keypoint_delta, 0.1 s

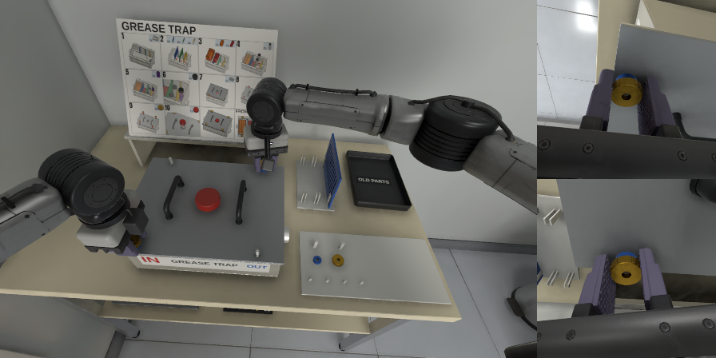R 14 438 443, 0 100 0, -97 0 -23, 27. L -237 439 220, 0 100 0, 5 0 100, 28. Base. Camera 615, 4 75 66, 100 -6 0

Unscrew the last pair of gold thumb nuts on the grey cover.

R500500500469501503531501497 L500500500489500471511500530 B500500500
